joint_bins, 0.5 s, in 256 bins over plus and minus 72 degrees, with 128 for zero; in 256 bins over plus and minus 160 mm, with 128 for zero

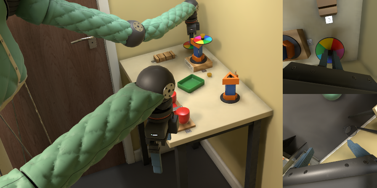R joints 72 48 -72 109 -100 98 -121, 743 -216 387, 0 0 -100, 0 100 0, 110. L joints 52 26 80 46 -46 -84 -59, 641 973 65, 0 0 -100, -20 98 0, 15. Torso joints 910. Base. Camera 937 -899 1072, -26 78 -57, 96 24 -11

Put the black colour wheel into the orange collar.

128 128 128 128 128 128 128 255 139 117 124 152 118 112 146 0 127 128 128 128
